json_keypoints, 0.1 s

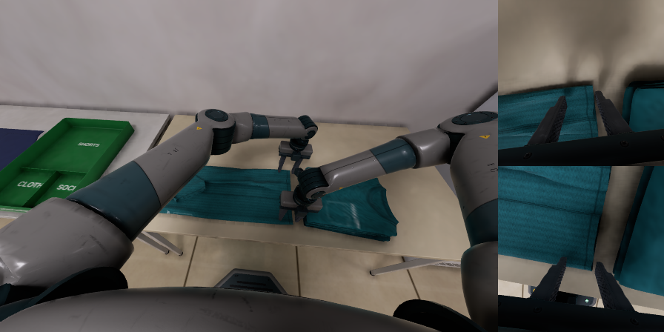R 402 -129 44, 0 8 -100, 0 -100 -8, 55. L 637 -130 44, 0 9 -100, 0 -100 -9, 55. Base. Head 5 52. Camera 131 5 711, 61 6 -79, 9 -100 0
{"right": {"points": [401.6, -138.8, 163.7, 401.6, -91.5, 47.2, 401.5, -166.2, 41.0]}, "left": {"points": [637.4, -140.4, 163.2, 637.4, -167.6, 40.4, 637.2, -92.5, 46.9]}, "base": [0.0, 0.0, 0.000], "head": [0.088, 0.908]}

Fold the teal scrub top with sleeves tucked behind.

{"right": {"points": [403.5, -139.1, 151.2, 403.5, -91.8, 34.8, 403.4, -166.5, 28.5]}, "left": {"points": [629.0, -141.2, 150.4, 629.0, -168.6, 27.6, 628.8, -93.4, 34.1]}, "base": [0.1, 0.0, 0.000]}
